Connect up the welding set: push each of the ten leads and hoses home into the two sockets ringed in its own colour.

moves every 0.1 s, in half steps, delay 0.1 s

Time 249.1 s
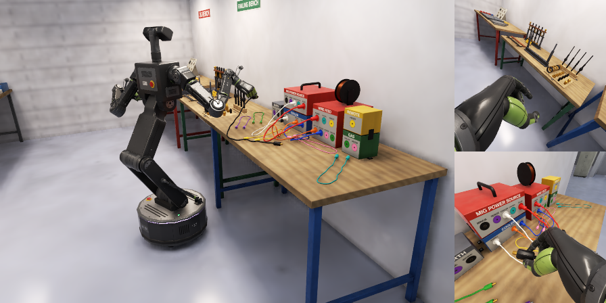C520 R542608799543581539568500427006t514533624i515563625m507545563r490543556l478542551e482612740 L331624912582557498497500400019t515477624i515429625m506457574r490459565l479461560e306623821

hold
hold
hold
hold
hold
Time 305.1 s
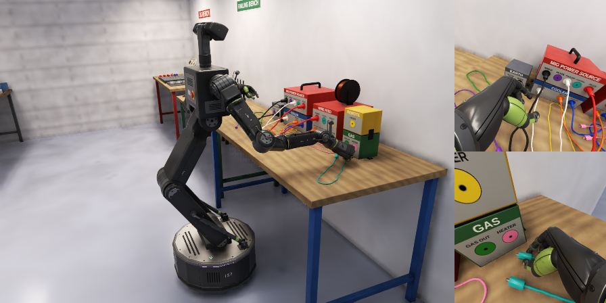C520 R648658644533574559587500451004t515533624i516559625m507544565r490541557l478541552e536624608 L545611811562561451438500422019t514477624i515430625m506456574r490460566l479461560e434618799

R469398467499530502500t503518494i503483493
R465398457498540503500t503522492i503480491r499502499
R463400453498548503500t503525490i504476489
R464402451498552503500t503528488i505473487e515494503
R464406454496550505500t504531486i506471485e527486507
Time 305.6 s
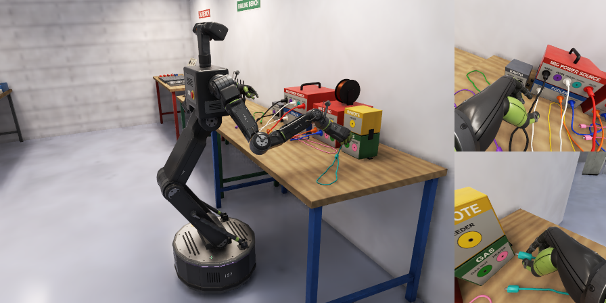C520 R640633634547576545569500427004t516533624i516558625m507545563r490543556l478542551e532625605 L545611811562561451438500422019t514477624i515430625m506456574r490460566l479461560e434618799

R466410455496548505500t505534484i507468482e534480511
R471422461498542503500
R475438469499534504500
R483456480499522504500
R490472487499514502500
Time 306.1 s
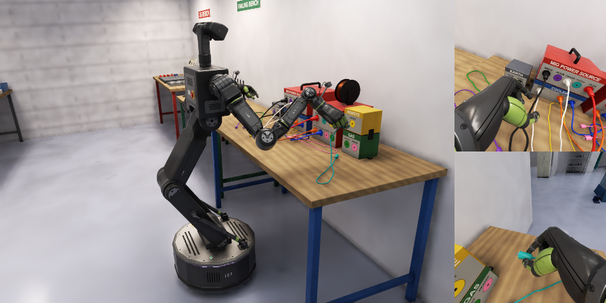C520 R632612622558578521534500406003t516533624i516558625m507545563r490543556l478542551e540620608 L545611811562561451438500422019t514477624i515430625m506456574r490460566l479461560e434618799

R495486494t504531486i506470485
Rt503523491i504477490m500500499r500501499l500500499
Rt502515495i502485494
Ri502484494
hold
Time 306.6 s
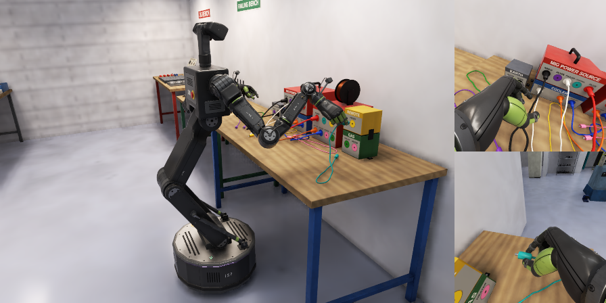C520 R631608621559579517528500404004t516533624i517559625m507545562r490543555l478542550e542619609 L545611811562561451438500422019t514477624i515430625m506456574r490460566l479461560e434618799

Ri503484494l501500501
B500502501
B499507504
B498515509
B496523515
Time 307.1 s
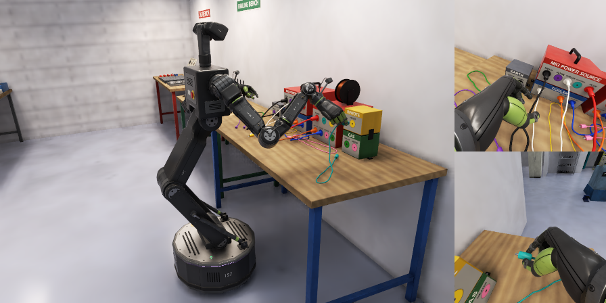C520 R631609622559579518529500404004t516533624i516559625m507545562r490544555l478542551e542619610 L544611811562562452438500421019t514477624i515430625m506456574r490460566l479461560e433618799

B495531520
B494539525
B493546529
B491551532
B490555535
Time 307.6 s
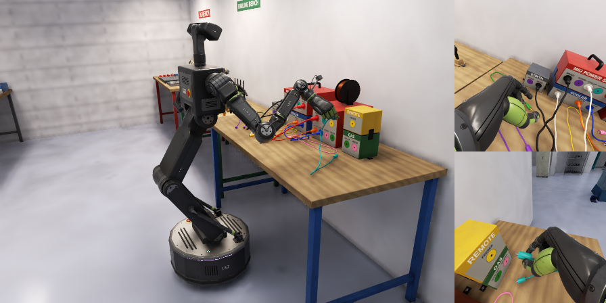C520 R627608651557579522537500407004t516533624i516559625m507545562r490544555l478542551e539619632 L525611834566561457445500416019t514477624i515430625m506456574r490460566l479461560e415618812

B490558537
B489561539
B489563540
B489563540
B489562540
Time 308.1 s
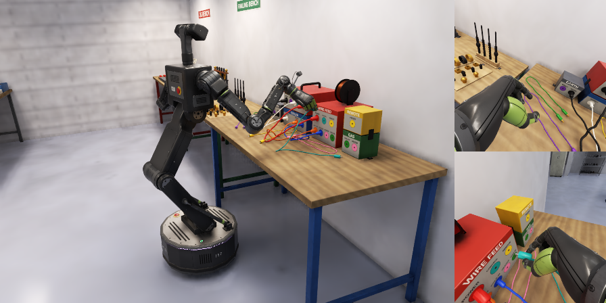C520 R614609702554579530549500413004t516533624i516559625m507545562r490544555l478542551e529619671 L487611868571561466457500410019t514477624i515430625m506456574r490460566l479461560e381618832

B489561539
B490558537
B491554534
B491548531
B492542527
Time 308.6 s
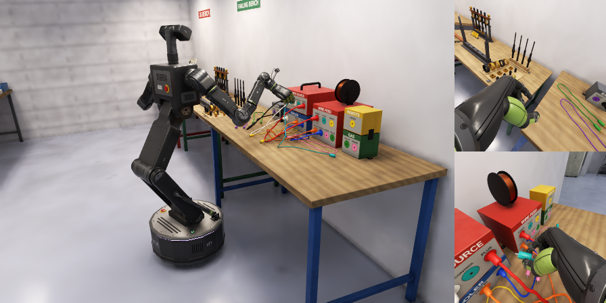C520 R593608752549579537561499421004t516533624i516559625m507545562r490544555l478542551e514619708 L443612898576561477471500404019t514477624i515430625m506456574r490460566l479461560e345618846

B494536523
B496529518
B497521513
B498512508
B500505503
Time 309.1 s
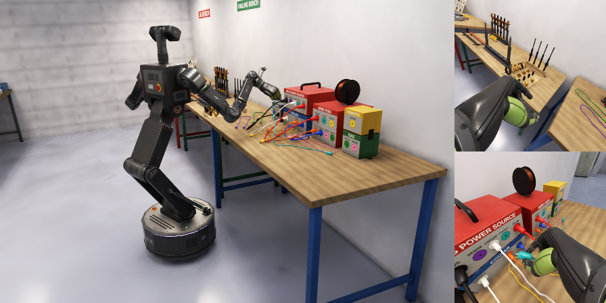C520 R578608778546579541567499426004t516533624i516559625m507545562r490544555l478542551e503619728 L417612911577561483478500402019t514477624i515430625m506456574r490460566l479461560e323618852

hold
hold
hold
hold
hold
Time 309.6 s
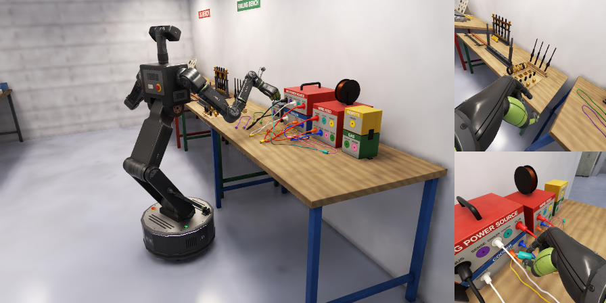C520 R578609779545579541568500426004t516533624i516559625m507545562r490544555l478542551e503619729 L417611912577562483479500402019t514477624i515430625m506456574r490460566l479461560e322618852

hold
hold
hold
R504502495500506500500t503515496m500500501
R510506490500516500500
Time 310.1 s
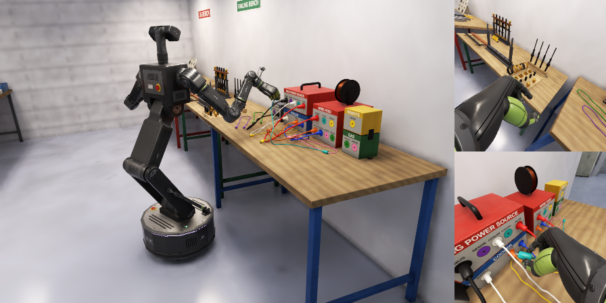C520 R577608779545579541568500426004t516533624i516559625m507545562r490544555l478542551e503619729 L416611912577561483479500402019t514477624i515430625m506456574r490460566l479461560e322618852

R519514484500530500500
R530524480500542500500
R545532483500544500500
R556538489500540500500
R557534500500524500500t502518494i502482493
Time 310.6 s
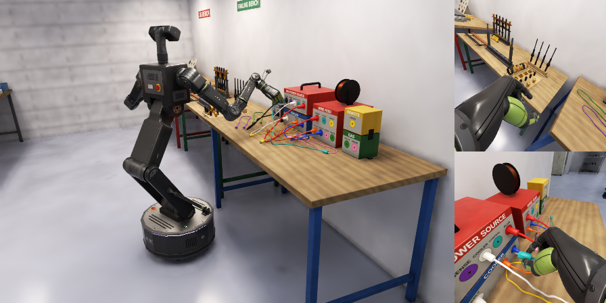C520 R585614775555579527544500410005t517533624i516559625m507545563r490544555l478542551e504618737 L416611912577561483479500402019t514477624i515430625m506456574r490460566l479461560e322618852

R553524512t502521492i503479491
R538512513t503525490i505476489
R524502508t503528488i505473487
Rt503526490i505474488
R503496500t502517494i504481493m500501499
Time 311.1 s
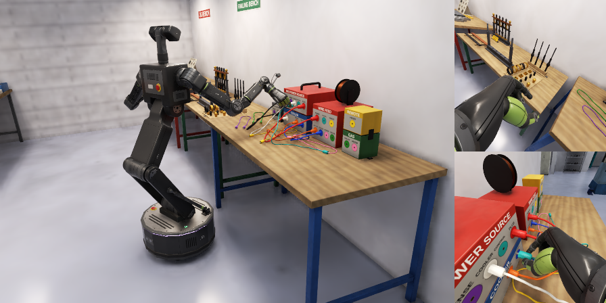C520 R598620777558579521534500406004t517533624i516559625m507545563r490544555l478542551e507614746 L416611912577561483479500402019t514477624i515430625m506456574r490460566l479461560e322618852

Rt501515495i502484494
R498498499
Rt502515495
hold
hold
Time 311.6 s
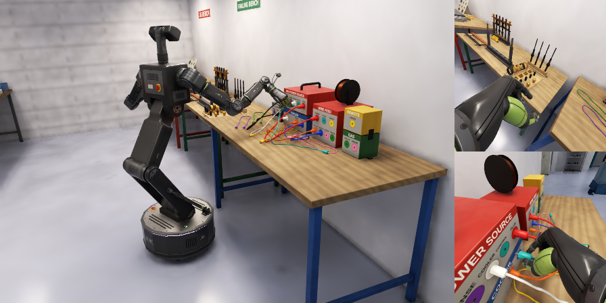C520 R598620777558579521534500406005t516533624i516559625m507546562r490544555l478542551e507613746 L416611912577561483479500402019t514477624i515430625m506456574r490460566l479461560e322618852

R506496499
R513496502
R521494505
R527492507499502502500
R521494505
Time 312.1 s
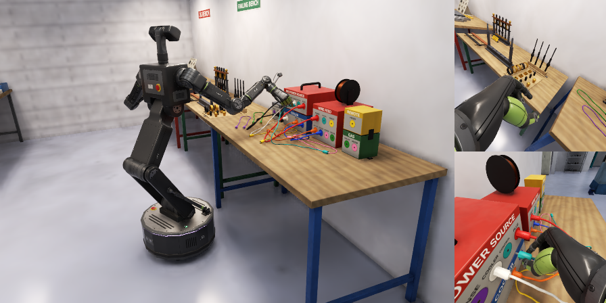C520 R601619778558579521534500406005t517533624i516559625m507546562r490544555l478542551e509611748 L416611912577561483479500402019t514477624i515430625m506456574r490460566l479461560e322618852

R513496502
hold
hold
R498498499
hold
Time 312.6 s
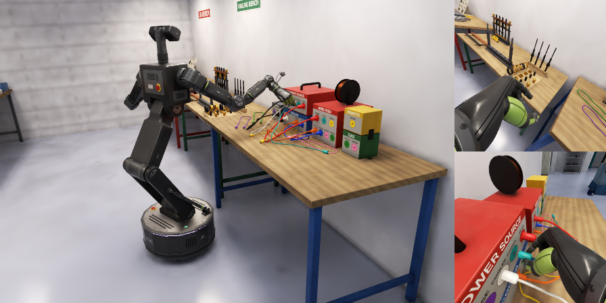C520 R605619779557579520533500406005t517533624i516559625m507546562r490544555l478542551e510608751 L416611912577561483479500402019t514477624i515430625m506456574r490460566l479461560e322618852

hold
R501498498500498500500
Rt501515495m500499501
R501498498500498503500
R503498500
R504496501500500500500
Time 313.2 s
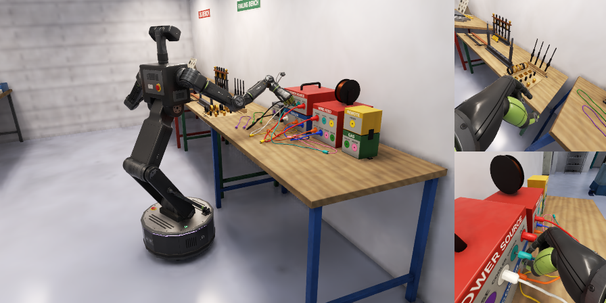C520 R605619779556580521534500406004t516533624i516559625m507545562r490544555l478542551e510608751 L416611912577561483479500402019t514477624i515430625m506456574r490460566l479461560e322618852

R504498501
hold
hold
R502498501t502521493i504479491
R505498504t501515495i503484493
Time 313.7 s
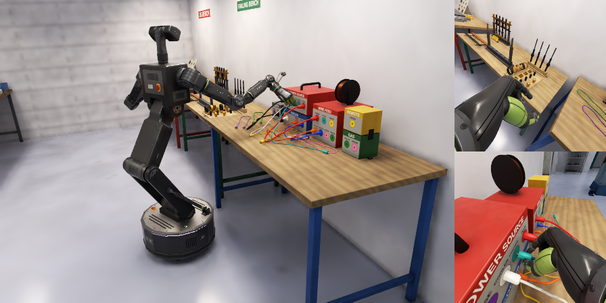C520 R606619779556580521534500406004t516533624i516559625m507545563r490544555l478542551e511607751 L416611912577561483479500402019t514477624i515430625m506456574r490460566l479461560e322618852

R506496505t502519494i504480492
R510496507t502522492i503477490
R511498508t504525490i503473487
R508500509t505528488i501469484
Rt507531486i505467482
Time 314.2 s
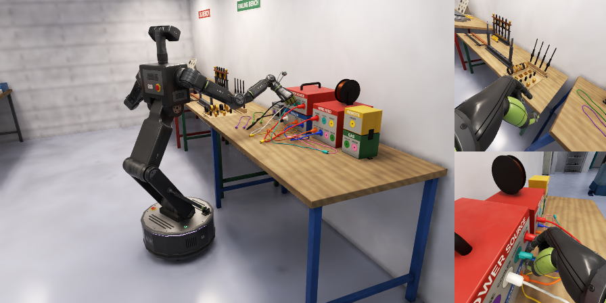C520 R608619780556580520534500406003t513534624i518559625m507545563r490544555l478542551e511605753 L416611912577561483479500402019t514477624i515430625m506456574r490460566l479461560e322618852

Rt508532485i507466481
hold
hold
hold
hold
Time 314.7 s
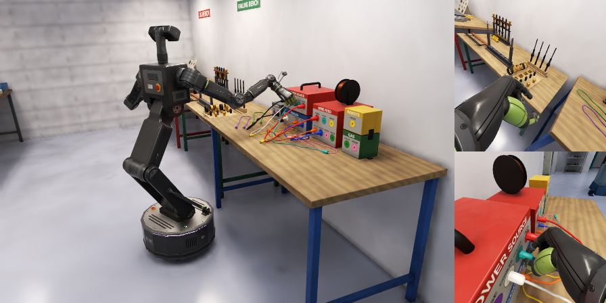C520 R608619780556580520534500406003t515534624i516559625m507545563r490544555l478542551e512605754 L416611912577561483479500402019t514477624i515430625m506456574r490460566l479461560e322618852

hold
hold
hold
hold
hold
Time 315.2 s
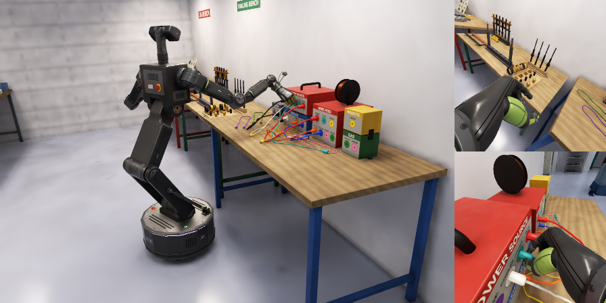C520 R608619780556580521534500406003t515534624i516559625m507545563r490544555l478542551e512605754 L416611912577561483479500402019t514477624i515430625m506456574r490460566l479461560e322618852

R500496503
R505496504
R507496508
R510498510
R510498510
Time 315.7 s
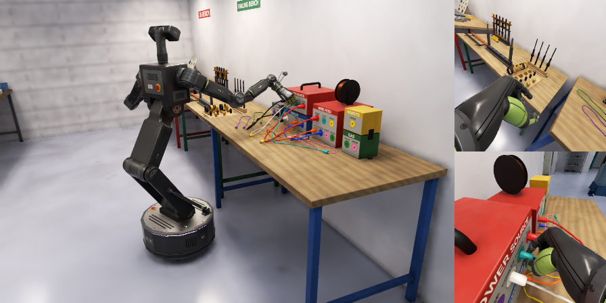C520 R609619780556580520534500406003t513535624i516559625m507545563r490544555l478542551e512604754 L416611912577561483479500402019t514477624i515430625m506456574r490460566l479461560e322618852

hold
Rt510532485
hold
R507498508 L499500502
R504498505 L489498504500496503500
